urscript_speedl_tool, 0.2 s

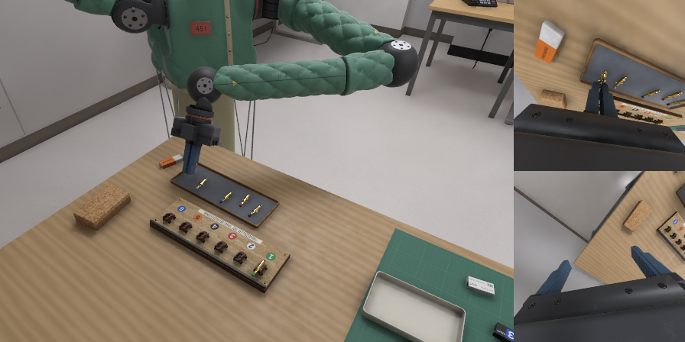R -491 302 511, 0 100 0, 95 0 32, 110. L -155 562 693, -20 87 -46, 92 0 -40, 4. Camera 602, 2 63 77, 100 -3 0

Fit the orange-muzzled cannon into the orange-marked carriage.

speedl(in_tool([0.000, 0.000, 0.000, 0.00, 0.00, 0.00]), a=5) # right
rq_move(0) # right
speedl(in_tool([-0.042, 0.017, -0.008, -0.02, 0.00, 0.03]), a=5) # left
rq_move(255) # left
